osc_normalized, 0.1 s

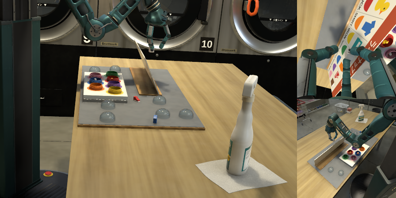R 392 322 193, 0 0 -100, -86 -51 0, 29, tips 0 -30 152, 16 9 153, -17 10 153. Base. Camera 1205 -1396 560, -41 86 -31, 89 45 8

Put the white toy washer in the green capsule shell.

[-0.102, -0.030, 0.074, 0.000, 0.000, 0.000, 0.63, 0.000, 0.000, 0.000, 0.000, 0.000, 0.000, 0.000, 0.000, 0.000, 0.000, 0.000, 0.000]
